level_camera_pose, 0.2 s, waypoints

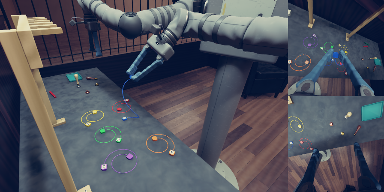R -283 244 930, 0 100 0, -51 0 86, 124. L -40 231 549, -70 68 -20, -52 -30 80, 19. Camera 484, 0 50 86, 100 0 0
R429561482500600500449500586124 L490558387430568480448470580019

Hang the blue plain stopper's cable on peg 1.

L489547388419555481461473588013
